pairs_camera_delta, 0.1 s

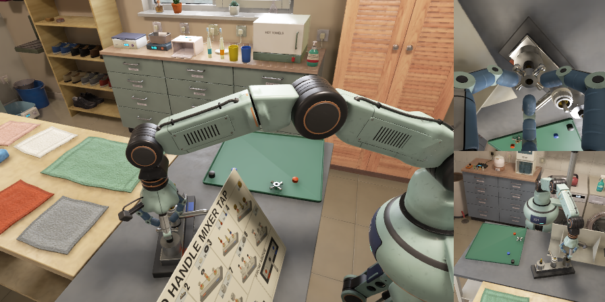R -155 193 761, 4 81 58, -30 -54 78, 31, tips 0 -24 133, 20 12 133, -20 11 133. Base. Camera 738, -5 -81 -59

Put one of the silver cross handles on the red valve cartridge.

position x=+0 y=+0 z=+0 grip=-9 thumb thumb_x=+0 thumb_y=+5 thumb_z=+0 index index_x=-4 index_y=-3 index_z=+0 middle middle_x=+4 middle_y=-2 middle_z=+0
